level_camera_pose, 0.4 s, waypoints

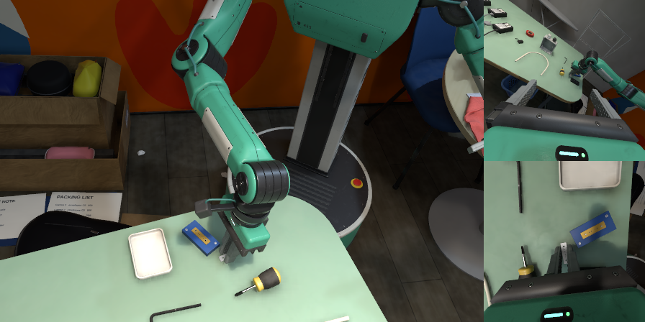R 45 814 456, -22 97 -12, -45 1 89, 11. L 475 569 480, -88 38 -30, -44 -37 82, 110. Camera 828, 7 76 65, 100 -9 0
R511704364478597488455501589011 L619642370412538470456463582110

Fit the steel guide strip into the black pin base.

R511701364479597488455501589000
